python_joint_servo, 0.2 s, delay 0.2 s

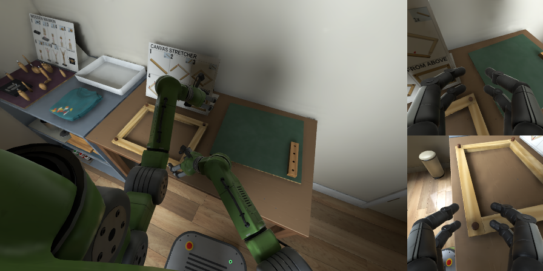R joints -43 -32 79 45 45 -60 66, 401 235 55, 21 72 -66, 96 -29 0, 56, tips 18 -36 147, 18 36 147, -18 36 147, -18 -36 146. L joints 10 -10 71 54 57 -91 81, 667 180 196, 66 -37 -66, -50 -87 0, 34, tips 18 25 146, 18 -25 146, -18 -25 146, -18 25 147. Torso joints 649. Base. Head 18 54. Camera 103 23 727, 56 18 -81, 31 -95 0
right.servo_j([-0.754, -0.559, 1.384, 0.785, 0.790, -1.047, 1.154])
right.gripper.move(0.056)
right.move_thumb(0.018, -0.036, 0.147)
right.move_index(0.018, 0.036, 0.147)
right.move_middle(-0.018, 0.036, 0.147)
right.move_ring(-0.018, -0.036, 0.146)
left.servo_j([0.178, -0.167, 1.247, 0.942, 0.992, -1.590, 1.406])
left.gripper.move(0.034)
left.move_thumb(0.018, 0.025, 0.146)
left.move_index(0.018, -0.025, 0.146)
left.move_middle(-0.018, -0.025, 0.146)
left.move_ring(-0.018, 0.025, 0.147)
torso.move(0.649)
base.move(0.000, 0.000, 0.000)
head.move(0.310, 0.939)

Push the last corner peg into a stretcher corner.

right.servo_j([-0.639, -0.615, 1.492, 0.833, 0.951, -1.271, 1.098])
right.gripper.move(0.057)
left.servo_j([0.178, -0.166, 1.246, 0.941, 0.992, -1.589, 1.406])
left.gripper.move(0.033)
left.move_ring(-0.018, 0.024, 0.147)
base.move(0.000, 0.000, -0.001)
head.move(0.308, 0.939)
